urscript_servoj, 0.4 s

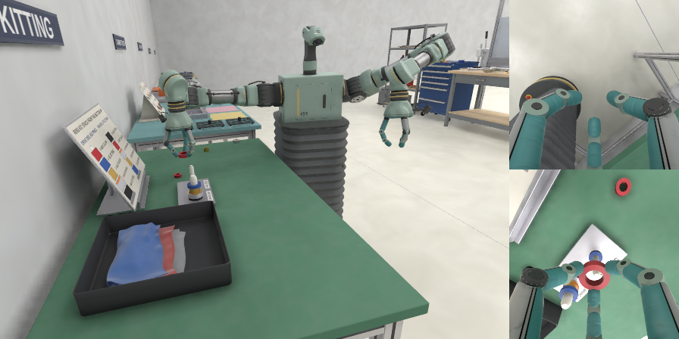R joints 101 75 -84 82 -141 137 26, 434 -555 146, -1 0 -100, -35 94 0, 35, tips 0 -24 146, 22 12 147, -24 13 146. L joints 131 42 -127 117 -98 79 42, 468 220 140, 17 0 -99, 99 0 17, 38, tips 0 27 146, 23 -13 146, -23 -13 146. Torso joints 312. Base. Camera 1505 -348 481, -93 4 -37, 6 100 -5
servoj([1.7592, 1.3011, -1.4605, 1.4358, -2.4579, 2.3845, 0.4507]) # right
rq_move(192) # right
set_thumb([0.000, -0.024, 0.146]) # right
set_index([0.022, 0.012, 0.147]) # right
set_middle([-0.024, 0.013, 0.146]) # right
servoj([2.2806, 0.7300, -2.2168, 2.0397, -1.7162, 1.3830, 0.7366]) # left
rq_move(188) # left
set_thumb([0.000, 0.027, 0.146]) # left
set_index([0.023, -0.013, 0.146]) # left
set_middle([-0.023, -0.013, 0.146]) # left
set_torso([0.312])
set_base([0.000, 0.000, 0.0000])

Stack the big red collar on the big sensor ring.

servoj([1.7290, 1.1315, -1.4454, 1.2536, -2.4527, 2.3317, 0.5019]) # right
rq_move(219) # right
set_thumb([0.000, -0.017, 0.144]) # right
set_index([0.010, 0.005, 0.142]) # right
set_middle([-0.013, 0.008, 0.142]) # right
servoj([2.2812, 0.7302, -2.2165, 2.0408, -1.7160, 1.3832, 0.7373]) # left
set_thumb([0.000, 0.028, 0.146]) # left
set_middle([-0.024, -0.013, 0.146]) # left
set_base([0.000, 0.000, 0.0001])
